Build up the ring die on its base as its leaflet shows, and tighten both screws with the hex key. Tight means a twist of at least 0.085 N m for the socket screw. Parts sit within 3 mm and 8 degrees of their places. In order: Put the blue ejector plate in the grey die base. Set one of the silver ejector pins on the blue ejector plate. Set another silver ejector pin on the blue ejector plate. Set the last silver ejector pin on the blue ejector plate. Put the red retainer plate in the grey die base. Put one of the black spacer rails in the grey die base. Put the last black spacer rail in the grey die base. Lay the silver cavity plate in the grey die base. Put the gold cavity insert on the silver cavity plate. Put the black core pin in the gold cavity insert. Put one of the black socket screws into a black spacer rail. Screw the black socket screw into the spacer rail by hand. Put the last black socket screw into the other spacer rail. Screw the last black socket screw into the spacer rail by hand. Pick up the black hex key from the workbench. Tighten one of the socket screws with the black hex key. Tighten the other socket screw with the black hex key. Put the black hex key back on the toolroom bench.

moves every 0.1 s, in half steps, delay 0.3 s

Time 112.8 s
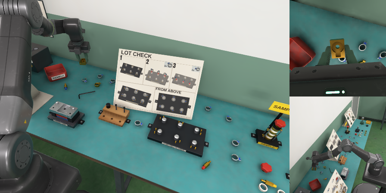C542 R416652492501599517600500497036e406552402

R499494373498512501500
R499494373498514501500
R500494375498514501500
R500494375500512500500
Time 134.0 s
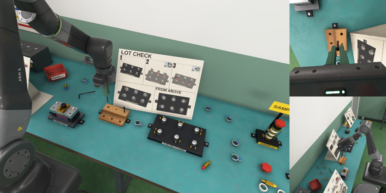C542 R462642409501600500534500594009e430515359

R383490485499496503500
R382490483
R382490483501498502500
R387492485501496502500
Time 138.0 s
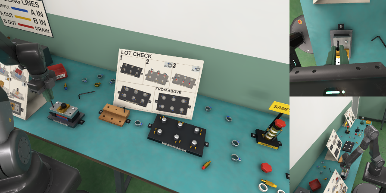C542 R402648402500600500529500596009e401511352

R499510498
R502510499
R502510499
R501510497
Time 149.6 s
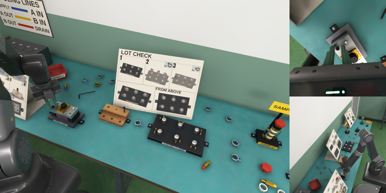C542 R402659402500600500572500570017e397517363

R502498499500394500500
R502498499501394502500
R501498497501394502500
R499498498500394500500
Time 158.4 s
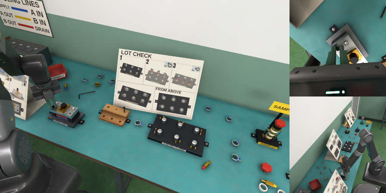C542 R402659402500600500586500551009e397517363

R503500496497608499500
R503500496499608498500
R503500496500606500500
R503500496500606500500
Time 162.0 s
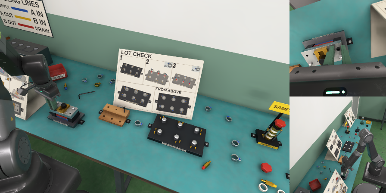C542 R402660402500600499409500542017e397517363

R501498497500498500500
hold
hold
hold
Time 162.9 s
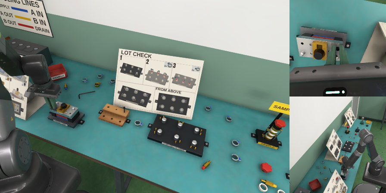C542 R402660402500600500401500516008e397517363

R503498496498606501500
R503498496499606498500
R503498496499606498500
R503498496500608500500
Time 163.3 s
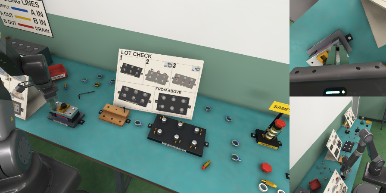C542 R402660402499600500441500581008e397517363

R503498496500608500500
R503498496498606501500
R503498496498606501500
R503498496497606499500
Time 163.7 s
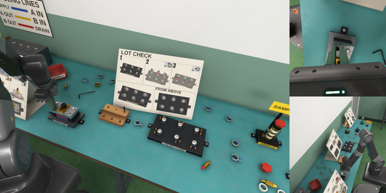C542 R402660402500600500517500599008e397517363

R503498496499606498500
R503498496500606500500
R503498496500606500500
R503498496498606501500
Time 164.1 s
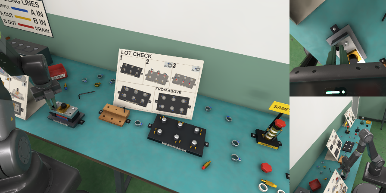C542 R402660402500600500582500557008e397517363

R503500496498606501500
R503500496499608498500
R503500496499608498500
R503500496500606500500
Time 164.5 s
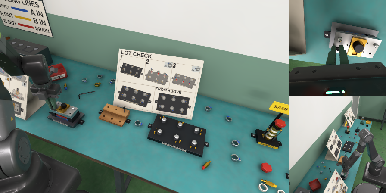C542 R402660402499600500598501482008e397517363

R503500496500606500500
R503500496500606500500
R503500496500606500500
R503500496500600500510
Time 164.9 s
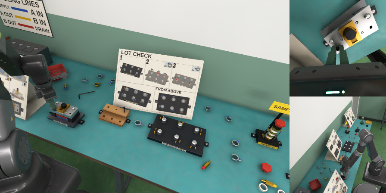C542 R402660402500600500556500417008e397517364

R503500496500566500509
R503500496500522500500
R503500496500466500500
R502498499500420500500
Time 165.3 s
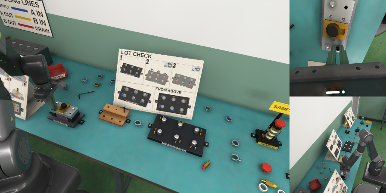C542 R402660402500600500485500401008e397517363

R500498500500400500500
R500498500500396500500
R501498497500396500500
R501498497500396500500
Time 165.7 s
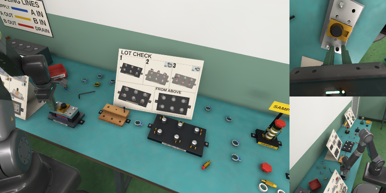C542 R402660402500600500520500402017e397517364

R502500499500396500500
R500500500500396500500
R502498499500396500500
R501498497500396500500
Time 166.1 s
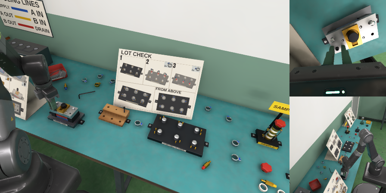C542 R402660402500600500583500445017e397517363

R501498497500396500500
R500500500500396500500
R502500499500398500500
R501498497500398500500
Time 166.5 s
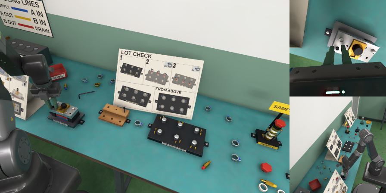C542 R402660402500600500599500511017e397517363

R501498497501396502500
R502498499501396502500
R502498499500396500500
R500498500500396500500
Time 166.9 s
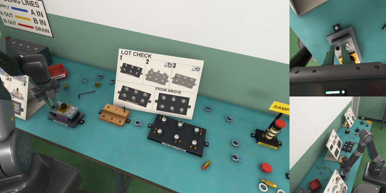C542 R402660402500600500555500584017e397517363

R499500498500396500500
R501500497500396500500
R501498497501396502500
R502498499501396502500
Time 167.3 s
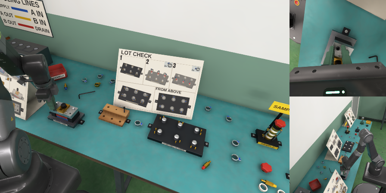C542 R402660402500600499479501598017e397517363

R502500499502396499500
R502500499502404499483
R501498497500436500500
R501498497500472500500
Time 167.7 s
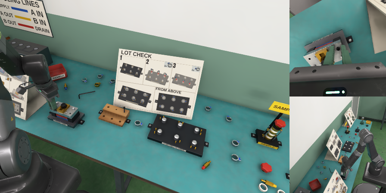C542 R402660402500600500416500554017e397517363

hold
hold
hold
hold
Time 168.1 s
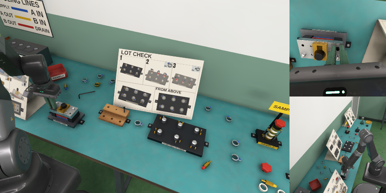C542 R402660402500600500401500517009e397517363

R502498499500544500500
R502498499500588500500
R504498498500604500500
R504500498500604500500
R504500498500604500500
R504500498500604500500
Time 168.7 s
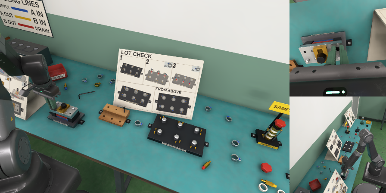C542 R402660402500600500412500547009e397517363

R504500498500604500500
R504500498500604500500
R503500496499606498500
R503500496499606498500
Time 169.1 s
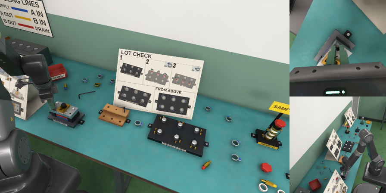C542 R402660402500600500471500596009e397517363

R503500496500604500500
R503500496500604500500
R503500496498604501500
R503500496498604501500
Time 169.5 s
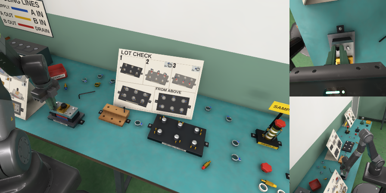C542 R402660402500600500547500588009e397517363

R503500496500604500500
R503500496499604498500
R503500496497604499500
R503500496498604501500
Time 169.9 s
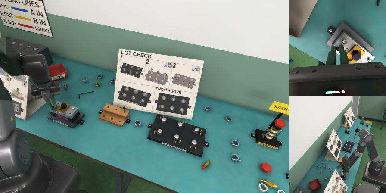C542 R402660402500600500592500538009e397517363

R503500496500604500500
R503500496500604500500
R503500496500604500500
R503500496500604500500
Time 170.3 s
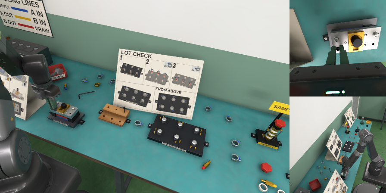C542 R402660402500600499588500453009e397517364

R501500497499604498500
R501500497499598498510
R501500497500564500508
R501500497501520502500
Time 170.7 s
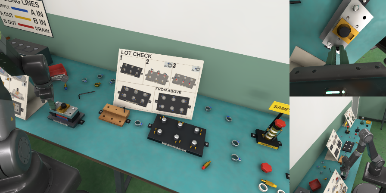C542 R402660402499600500529500404009e397517364

R501500497500466500500
R502498499500422500500
R502498499500402500500
R502498499500398500500
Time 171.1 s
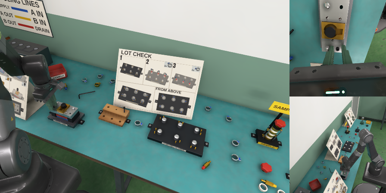C542 R402660402500600500482500402019e397517364

R499500498500398500500
R499500498501400502500
R501500497500400500500
R502498499500398500500
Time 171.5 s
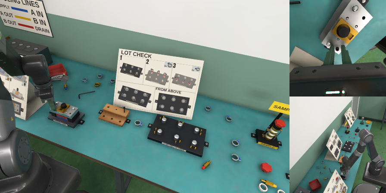C542 R402660402500600499547500412017e397517364

R502498499500398500500
R502498499500400500500
R501500497500400500500
R499500498500400500500
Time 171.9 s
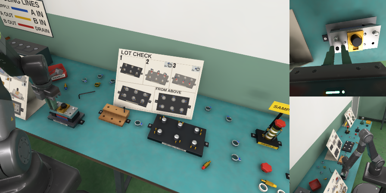C542 R402660402500600499595500469017e397517364

R502500499500400500500
R502498499500400500500
R502498499501398502500
R501498497501398502500
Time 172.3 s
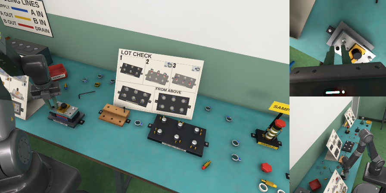C542 R402660402500600499590500543017e397517364

R501500497500400500500
R500500500500400500500
R500498500500400500500
R502498499500400500500
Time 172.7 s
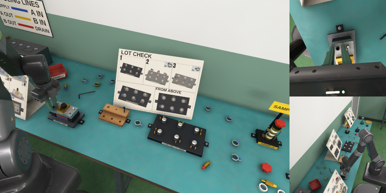C542 R402660402500600500535500594017e397517364

R501500497500398500500
R501500497501398502500
R501498497501400502500
R502498499502406499483
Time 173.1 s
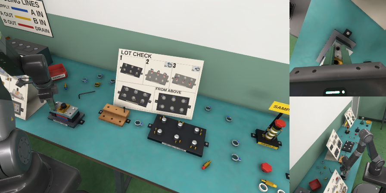C542 R402660402500600499461501592017e397517364

R502500499502438499500
R501500497500474500500
R501498497500492500500
hold
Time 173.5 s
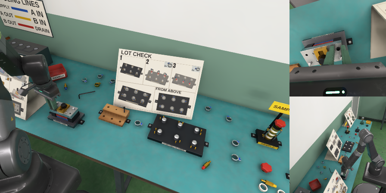C542 R402660402500600500409500541017e397517363

hold
hold
hold
R504498498500544500500
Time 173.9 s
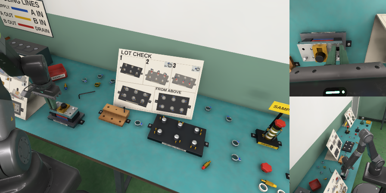C542 R402660402500600500404500529008e397517363

R504498498500588500500
R504498498500604500500
R504498498500606500500
R504498498500606500500
R504498498500604500500
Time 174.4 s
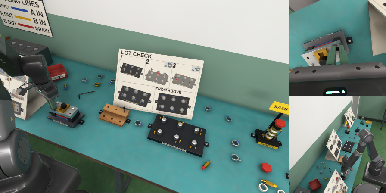C542 R402660402500600500424500565008e397517364

R503498496498604501500
R503498496498606501500
R503498496499606498500
R503498496499606498500
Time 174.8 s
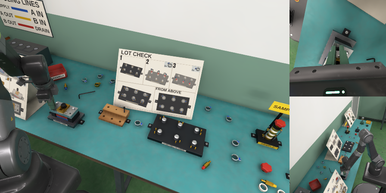C542 R402660402500600500491500600008e397517364

R503500496500606500500
R503500496498606501500
R503500496498606501500
R503500496499606498500
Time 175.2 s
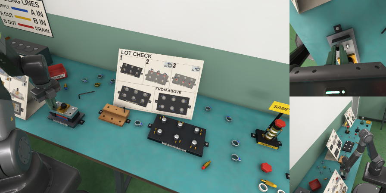C542 R402660402500600500564500577008e397517364

R503500496499606498500
R503500496500604500500
R503500496500604500500
R503500496498606501500
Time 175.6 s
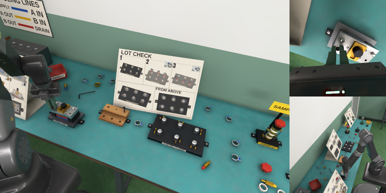C542 R402660402500600500600500508008e397517364

R503500496498606501500
R503500496500604500500
R503500496500604500500
R501500497500598500510
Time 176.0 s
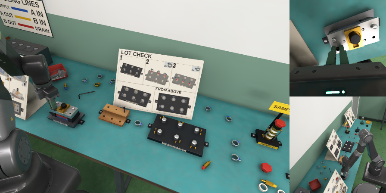C542 R402660402500600499576500435008e397517364

R501500497500564500509
R501500497500528500500
hold
R501500497500502500500
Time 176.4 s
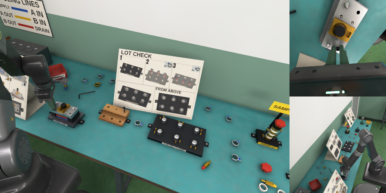C542 R402660402500600500514500401008e397517364

hold
R502498499
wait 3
R501480497
R505462497500498500500
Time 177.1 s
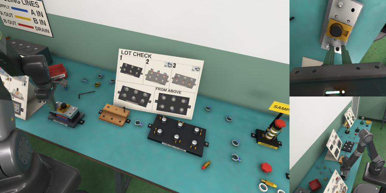C542 R402660402500600500507500400017e397517364

R520460499500492500500
R538468501500486500509
R560476503500478500500
R581482504500468500500
